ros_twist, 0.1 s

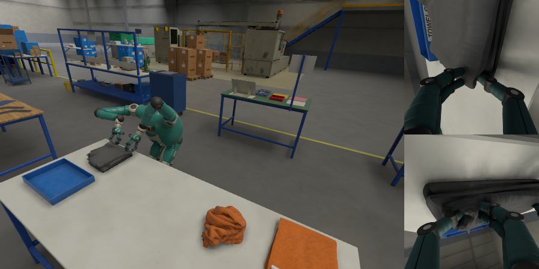R 483 -88 60, 64 30 -71, -20 95 22, 26, tips 0 -23 145, 12 20 147, -12 21 147. L 483 106 59, 72 -1 -69, -69 0 -72, 23, tips 0 20 145, 12 -20 147, -12 -20 147. Base. Camera 1357 1266 909, -78 -44 -45, -51 86 5

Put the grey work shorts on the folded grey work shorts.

right_twist: {linear: {x: -0.017, y: -0.001, z: 0.010}, angular: {x: 0.00, y: 0.09, z: -0.08}}
right_gripper: {position: 0.032}
right_thumb: {thumb_x: 0.000, thumb_y: 0.000, thumb_z: 0.000}
right_index: {index_x: 0.000, index_y: 0.000, index_z: 0.000}
right_middle: {middle_x: 0.000, middle_y: 0.000, middle_z: 0.000}
left_twist: {linear: {x: -0.015, y: 0.004, z: 0.012}, angular: {x: -0.01, y: 0.10, z: -0.01}}
left_gripper: {position: 0.034}
left_thumb: {thumb_x: 0.000, thumb_y: 0.017, thumb_z: -0.001}
left_index: {index_x: 0.000, index_y: -0.009, index_z: 0.003}
left_middle: {middle_x: 0.000, middle_y: 0.000, middle_z: 0.000}
cmd_vel: {linear: {x: 0.000, y: 0.000}, angular: {z: 0.00}}
